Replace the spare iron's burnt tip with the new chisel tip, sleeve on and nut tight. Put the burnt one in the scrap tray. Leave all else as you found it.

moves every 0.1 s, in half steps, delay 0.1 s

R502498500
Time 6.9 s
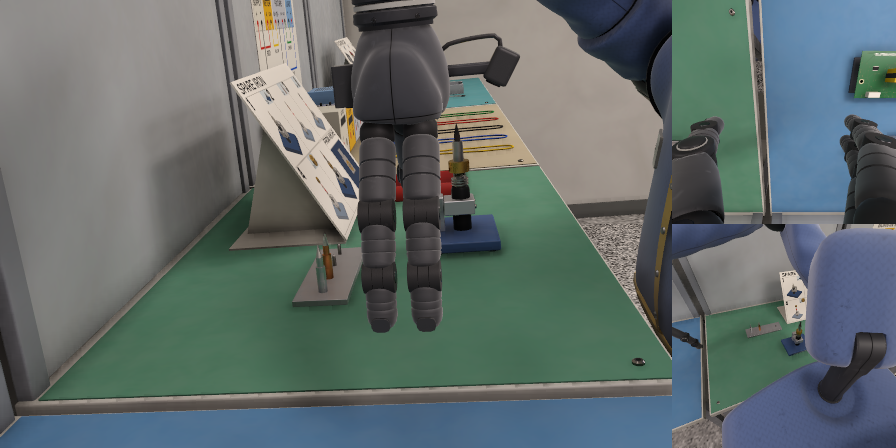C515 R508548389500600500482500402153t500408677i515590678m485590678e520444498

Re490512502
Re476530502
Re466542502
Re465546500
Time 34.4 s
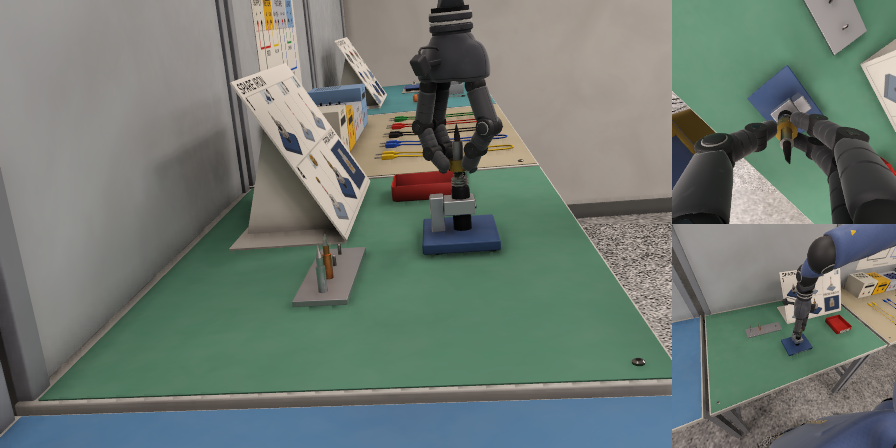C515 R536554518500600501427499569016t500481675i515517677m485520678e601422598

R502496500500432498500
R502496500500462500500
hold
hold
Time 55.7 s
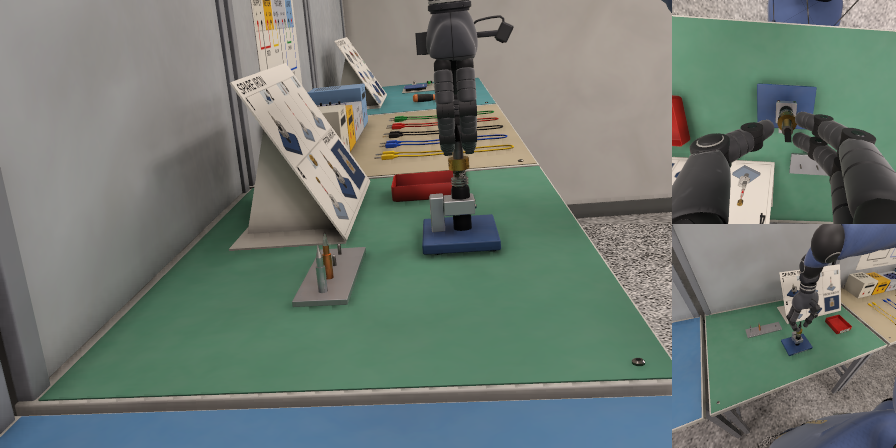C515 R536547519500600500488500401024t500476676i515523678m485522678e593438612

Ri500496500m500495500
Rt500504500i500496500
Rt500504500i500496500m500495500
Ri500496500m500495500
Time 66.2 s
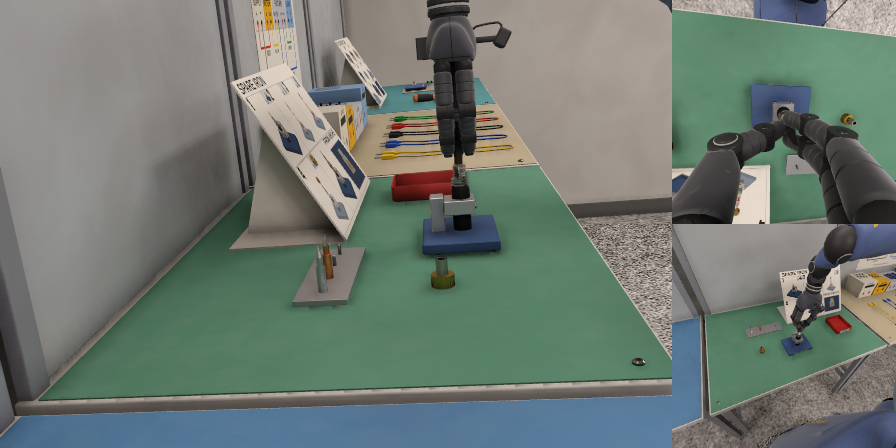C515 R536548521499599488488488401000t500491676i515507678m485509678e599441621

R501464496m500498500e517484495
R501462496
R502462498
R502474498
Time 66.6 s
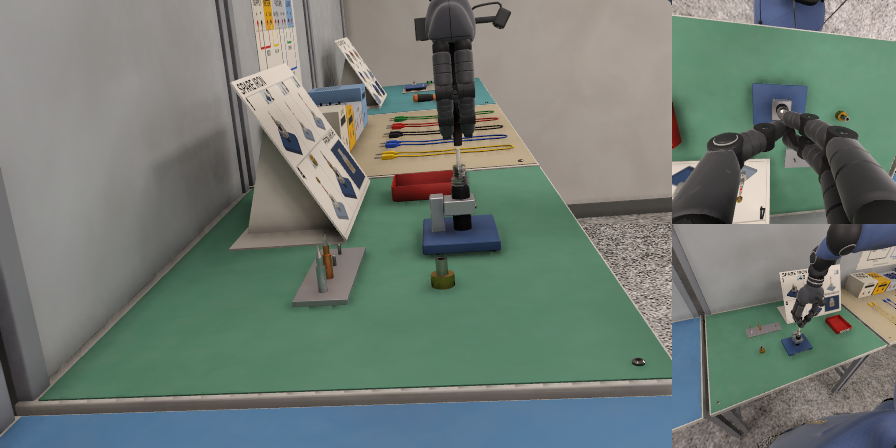C515 R536541521499599488488488401000t500491676i515507678m485509678e602438620

hold
hold
hold
R500494524501500504500
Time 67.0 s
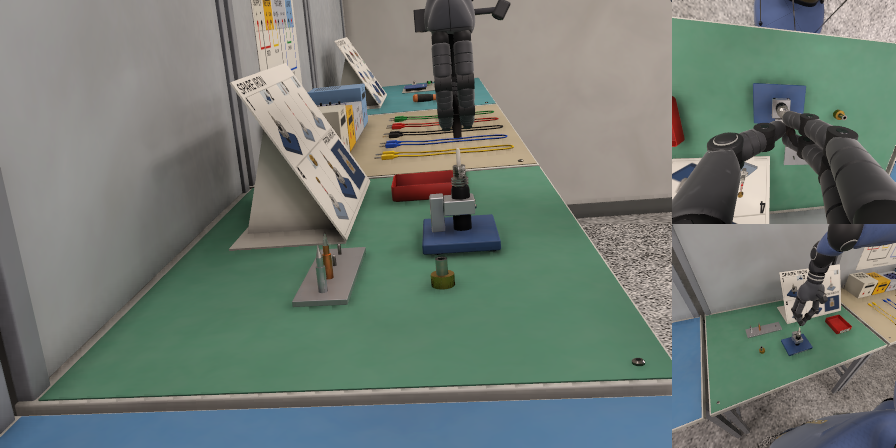C515 R536539521499599488488488401000t500491676i515507678m485508678e603437620

R497492553502500510500
R496496582503500516500e563518558
R494506598503500520500e572528567
R493518605503500520500e574542575
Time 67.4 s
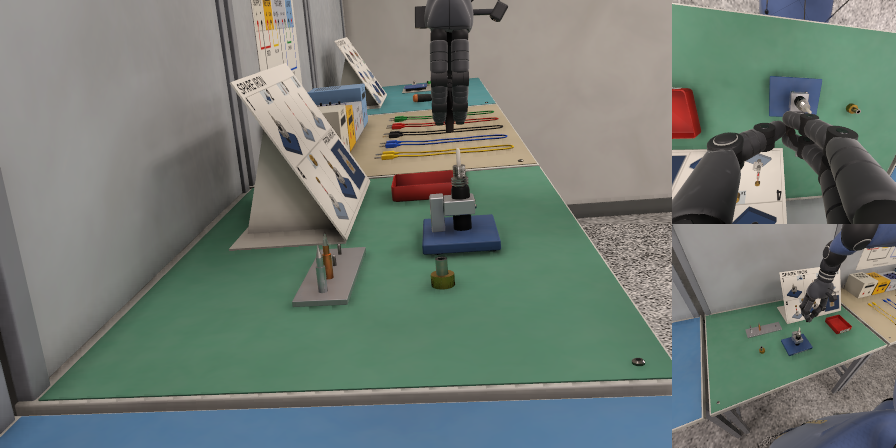C515 R535539534491599489489488401000t500491676i515507678m485508678e611439627

R491530605504502522500e570554577
R491540603504502522500e568562578
R493544601504500522500e568568576
R492546599504500522500e567576574
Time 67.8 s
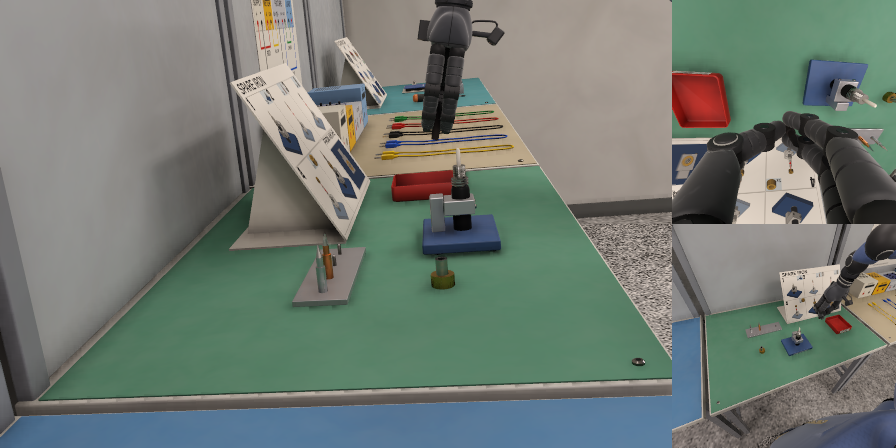C515 R533546557476597491490488401000t500491676i515507678m485508678e626449642

R493548601504500522500e571584573
R492550599504500522500e572588567
R492548599504502522500e576596564
R494546596504502522500e581600559
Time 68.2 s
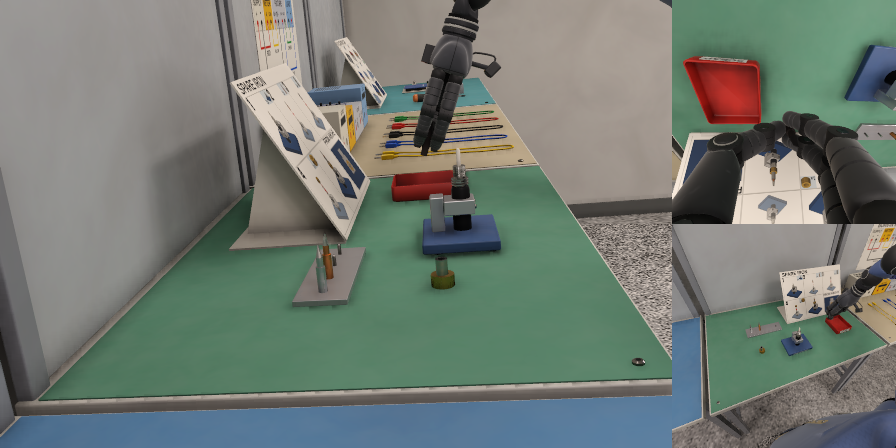C515 R531557579462592492492488401000t500491676i515507678m485508678e641466657

R494542594503500520500e582598551
R495530576505500515500
R497520551504502511500
R498508525503502508500
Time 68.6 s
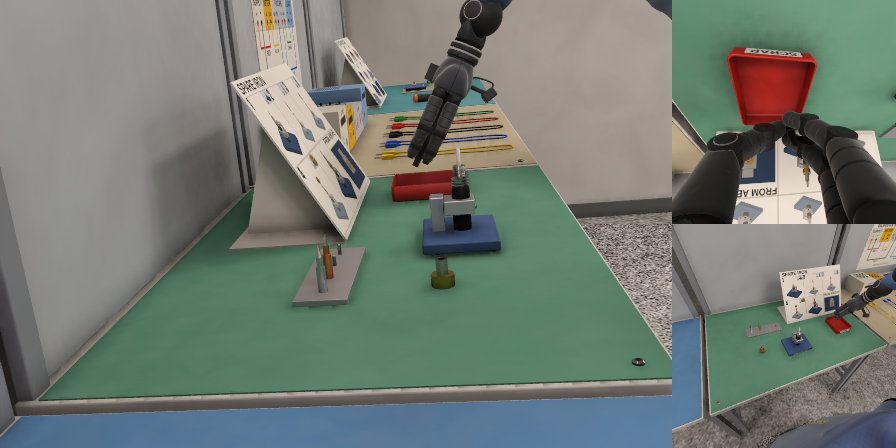C515 R530565597451587494493489401000t500491676i515507678m485508678e656484667

hold
hold
hold
R498514502
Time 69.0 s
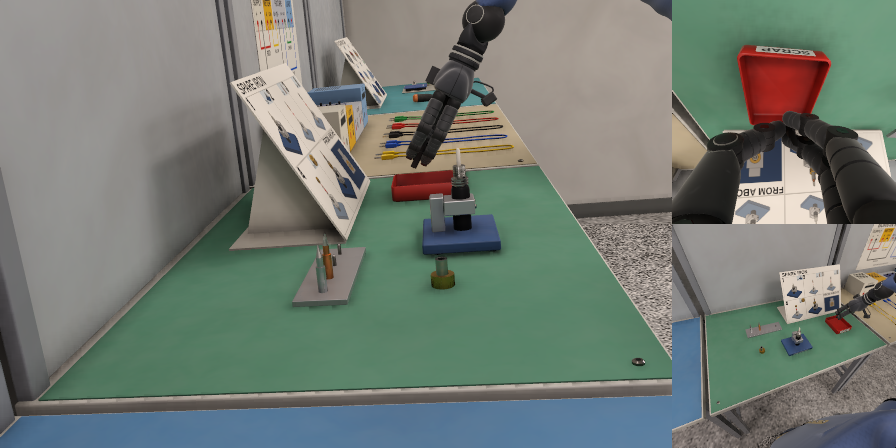C515 R529566599449586495493490401000t500491676i515507678m485508678e659488668

R495530507
R497540507498498500500
R500536502
R502528498500500502500e502536510
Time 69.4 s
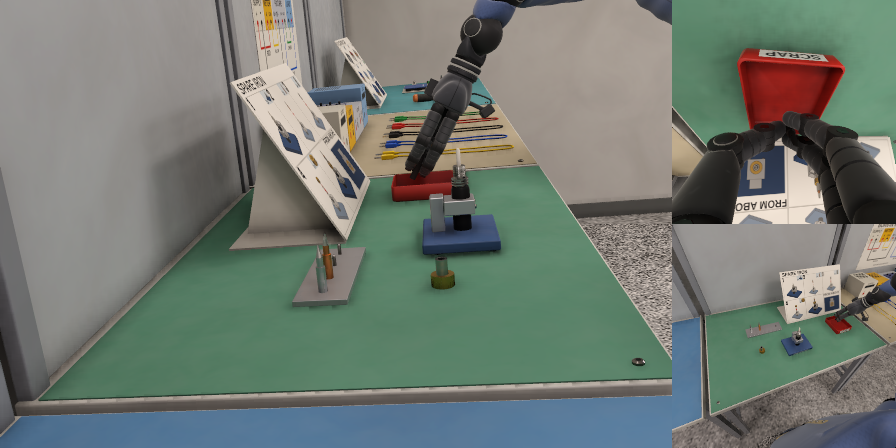C515 R529572601450586494494489401000t500491676i515507678m485508678e659491669

R501520496e500534510
R502512498
R502502498
hold
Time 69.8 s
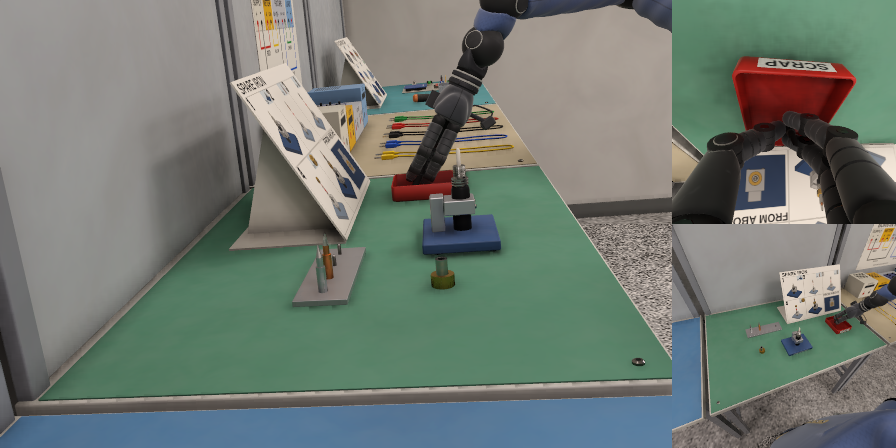C515 R529577601449586494494490401000t500491676i515507678m485508678e658496671

hold
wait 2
Rt500498500i500502500m500502500
Rt500494501i500507501m500506500
Rt500491501i500509501m500508500
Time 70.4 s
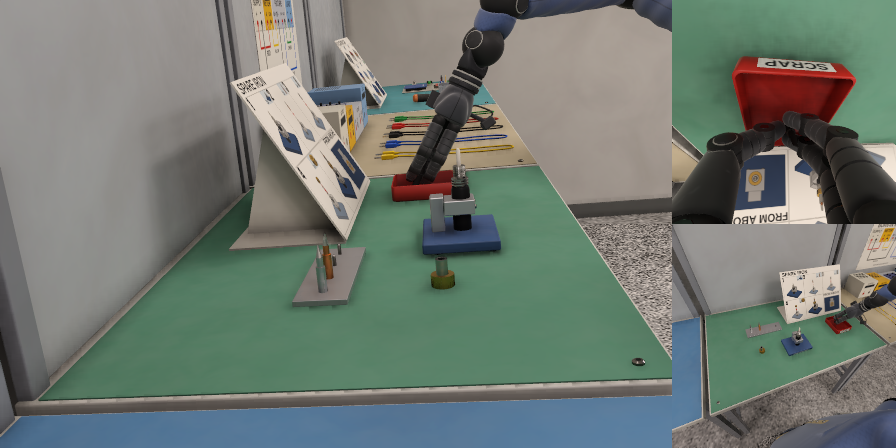C515 R529577601449586494494489401000t500490676i515508678m485509678e658496671

Ri500508500m500508500
Ri500506500m500506500
Ri500504500m500504500
Ri500503500m500503500
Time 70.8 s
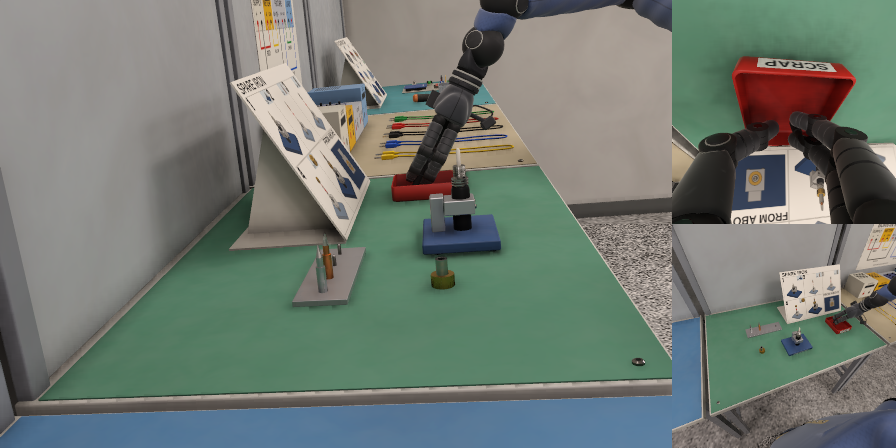C515 R529577601449586494494489401013t500482677i515517678m485517678e658496671

hold
hold
Ri500500499m500499500
Ri500499499
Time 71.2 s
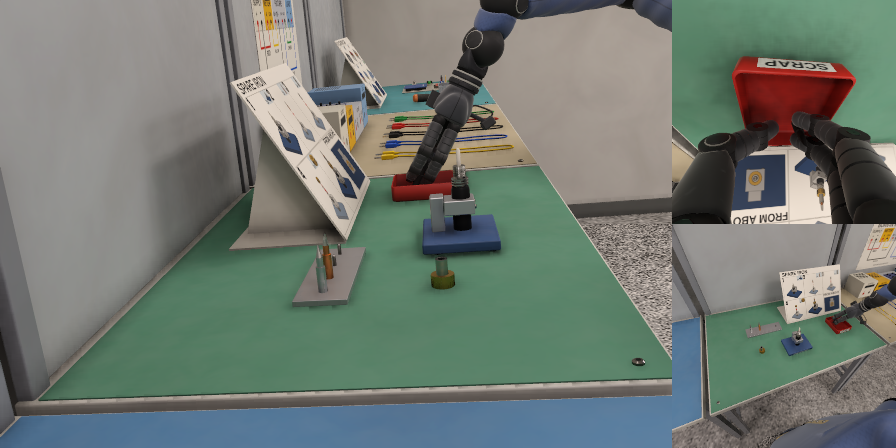C515 R529577601449586494494489401016t500482677i515519678m485519678e658496671

hold
Ri500498500m500499500
hold
Ri500511499m500499500
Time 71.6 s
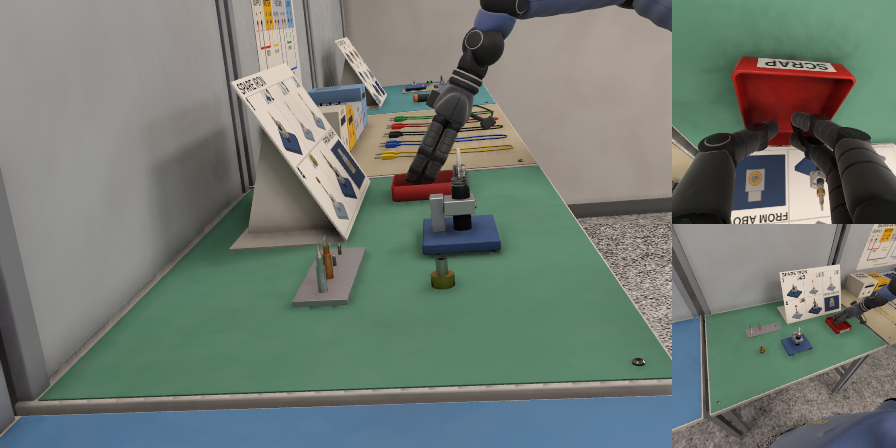C515 R529577601449586494494489401014t500482677i515518677m485518678e658496671

Ri500509498
Ri500509498
Ri500509498
Ri500512499
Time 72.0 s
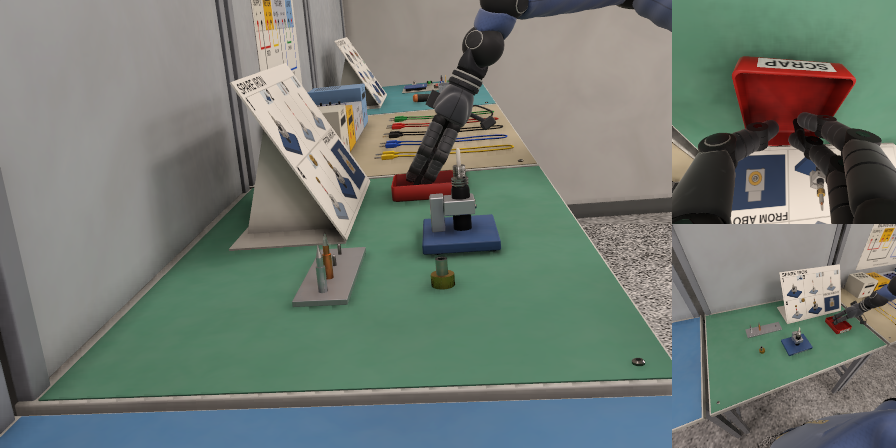C515 R529577601449586494494489401018t500482677i515527676m485517678e658496671

Ri500508502
Ri500502503
Ri500497503
hold
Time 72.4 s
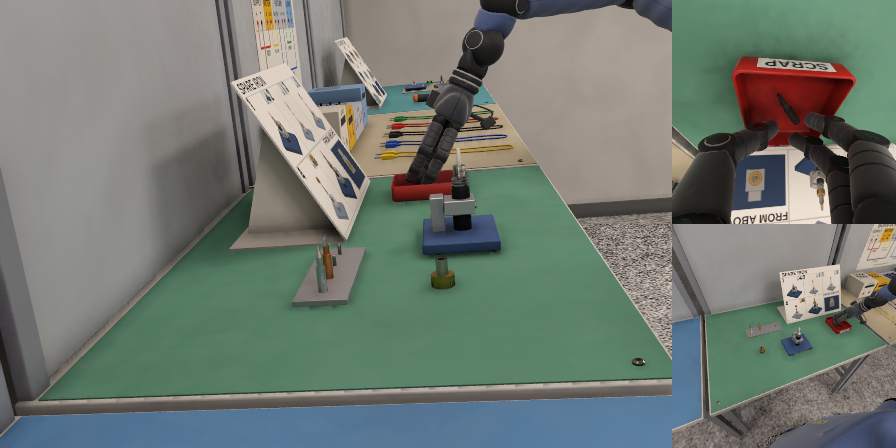C515 R529577601449586494494489401023t500482677i515536677m485517678e658496671

hold
hold
R502476498t500497500i500496500m500503500
R501454494i500488500
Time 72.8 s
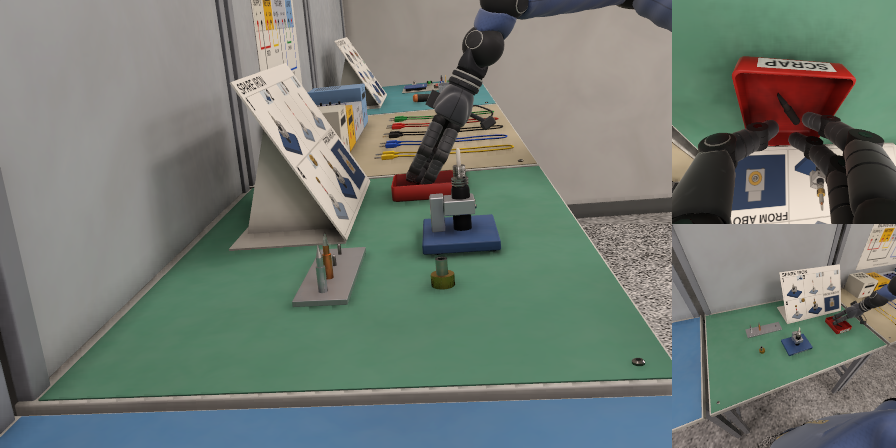C515 R529576601449586494494489401021t500482677i515533678m485518678e658496671

R494446479499500496500i500499500m500502500
R487452458499500492500i500491500
R476462429500498490500e430430471
R468470410500498488500e410418459
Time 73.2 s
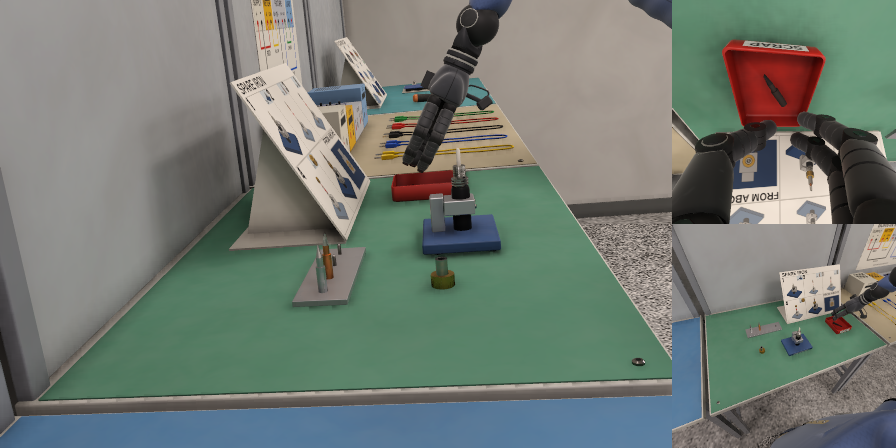C515 R527566595452587493493489401021t500479677i515525678m485520678e653490669

R465474400500500486500
R466478398498500488500
R469482400498498488500e401444444
R467482400498498488500e404444439
